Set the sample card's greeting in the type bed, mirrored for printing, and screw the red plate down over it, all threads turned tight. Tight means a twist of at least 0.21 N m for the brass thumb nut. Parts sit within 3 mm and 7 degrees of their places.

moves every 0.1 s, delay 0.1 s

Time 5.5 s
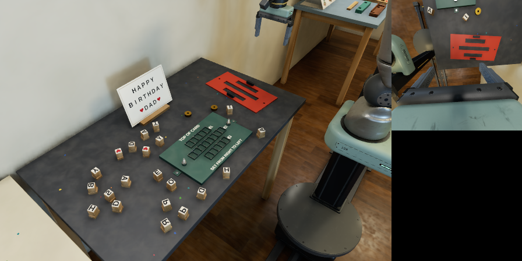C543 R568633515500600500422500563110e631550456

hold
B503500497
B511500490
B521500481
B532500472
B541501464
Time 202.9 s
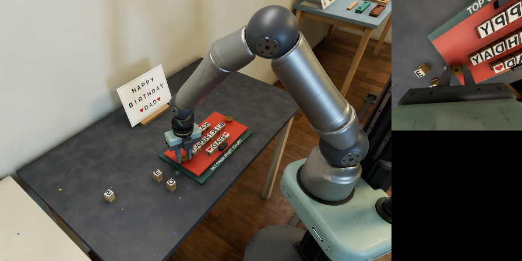C543 R485697419500600499597500523027e532569386

R501501500500557499500
R501501500500557498500
R501501500500557498500
R500501500500557499500
R500501500501557499500
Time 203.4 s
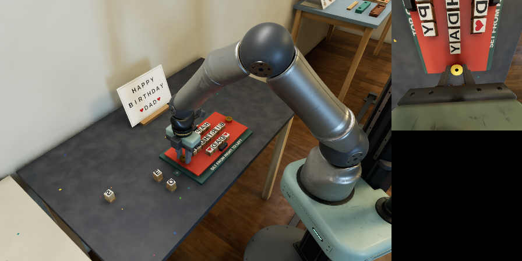C543 R485697419500600499564499423027e528573374

R500501500501557499500
R500501500500557499500
R500501500500555499500
R500501500500545499500
R500501500500533500500
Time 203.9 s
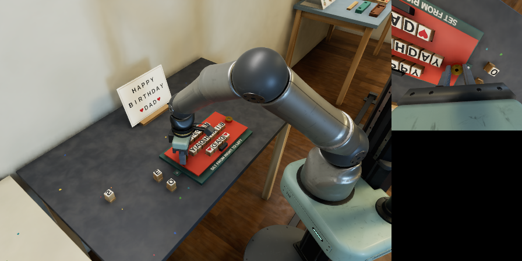C543 R485698419500600499469499405027e524580363

R500501500500517500500
R500501500500505499500
hold
hold
R500501500500500500511
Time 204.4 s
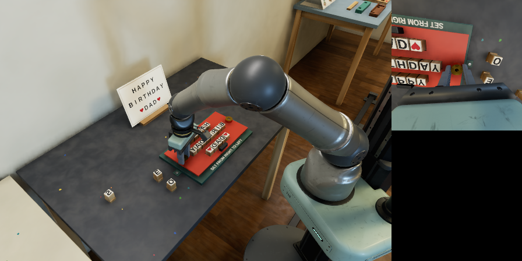C543 R485698419501600499454499411027e523581362

hold
hold
hold
R500500500500497500500
R500500500500487500500
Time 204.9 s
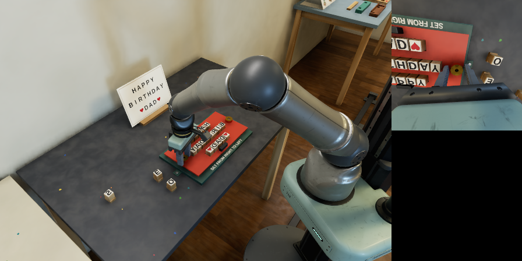C543 R485698419501600499455499410038e523581362

R500500500500474500500
R500500500500459501500
R500500500500448501500
R501500500500443500500
R500500500500442500500
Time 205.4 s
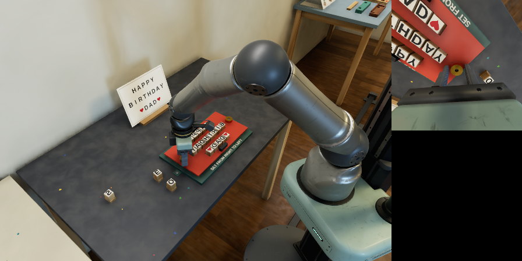C543 R485698419501600499534499406038e526576370

R500499500499441501500
R500499500499441501500
R500500500500442500500
R500500500500442500500
R500500500500442500500
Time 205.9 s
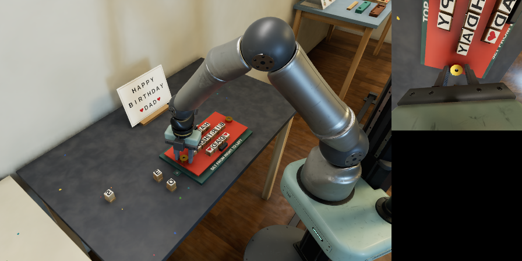C543 R485698419501600499599499490038e531570382

R500500500499442500500
R500500500499441500500
R500500501500442501500
R500500500500442501500
R500500500499441500500
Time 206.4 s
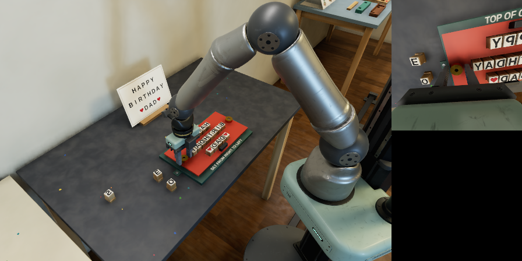C543 R485698419500600500552500585038e534568393

R500500500499442500500
R500500500500442501500
R500500500500442501500
R501500500500442500500
R500500500500442500500
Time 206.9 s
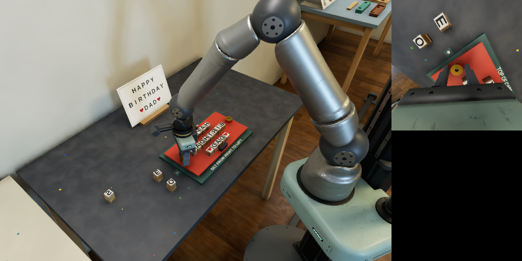C543 R485698420500600499446501584038e538567404

R500500500500441500500
R500500500499441500500
R500500500499442500500
R500500500500442501500
R500500500500442501500
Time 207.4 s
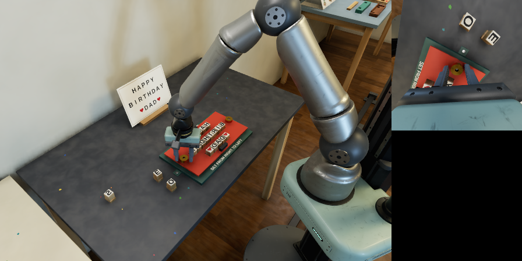C543 R485698419501600499401501488038e541568414

R500501500500442500500e505504517
R500501500499444500500
R500500499499454500500
R500500500500467501485
R500500500500483500500
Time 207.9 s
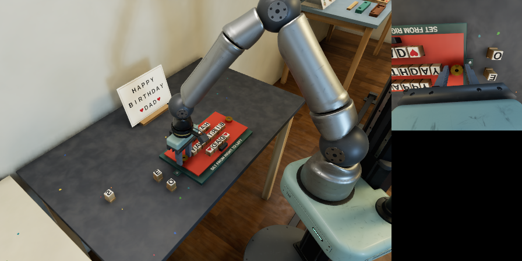C543 R485698419500600499450500413034e544570423

R501500500500495500500
R500500500
R500500500500502500500
R500500500500513500495
R500500500500526500500
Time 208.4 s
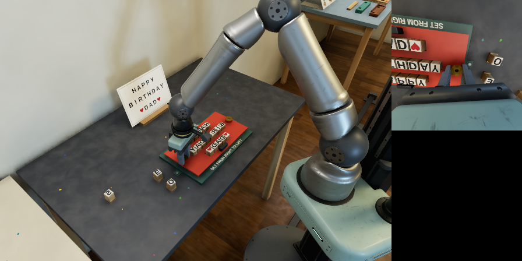C543 R485698419500600499447500415027e544570423

R500500500500541500500
R500500500500553500500
R500500500500557499500
R500500500500558499500
R500500500500559499500
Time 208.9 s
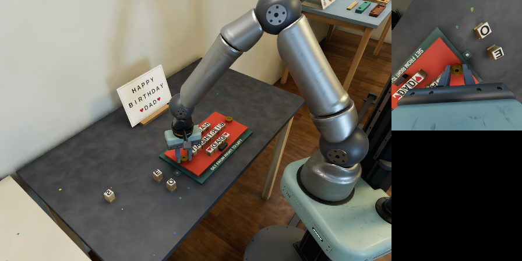C543 R485698419500600499400500495027e541568414

R501500500501559499500
R501500500501558499500
R501500500500558499500
R501500500500558499500
R501500500500558499500
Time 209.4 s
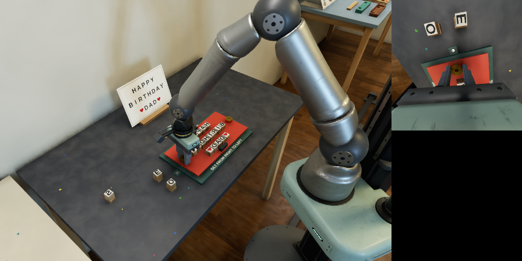C543 R485698419500600499452500588027e537567403

R501500500500558499500
R501500500500559499500
R501500500500559499500
R501500500500558499500
R501500500500558499500
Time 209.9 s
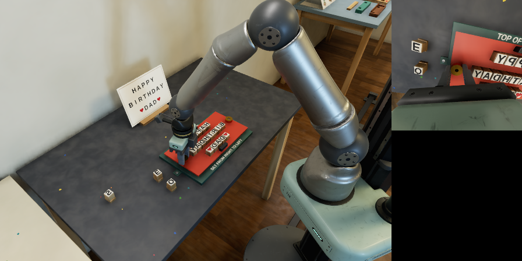C543 R485698420500600499558500581027e534568392

R501500500500559499500
R501500500500558499500
R501500500500558499500
R501500500500559499500
R501500500500558499500
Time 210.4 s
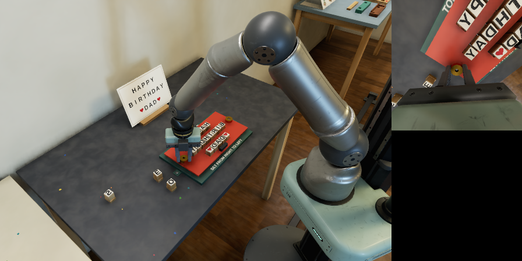C543 R485698420500600499598500482027e530571382

R500500500500558499500
R500500500500558499500
R500500500500558499500
R500500500500559499500e491514474
R500500500501559499500
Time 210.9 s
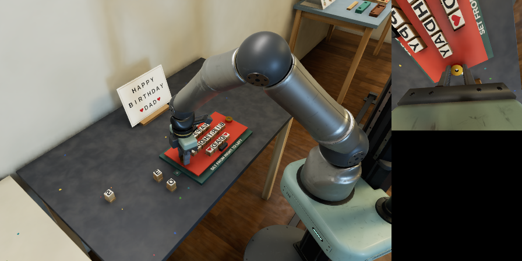C543 R485698419500600499527499404027e526576369

R500500500501556499500
R500500500500546499500
R500500500500533499500
R500500500500517500500
hold
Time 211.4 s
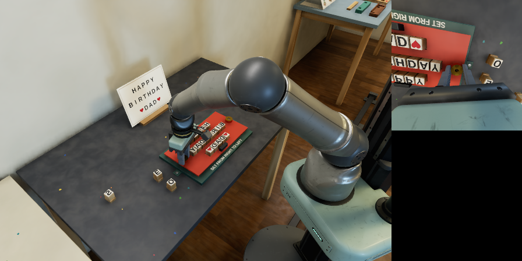C543 R485698419500600499455499411027e523582361

R500500500500501500500
hold
hold
R500500500500500500511
hold
hold
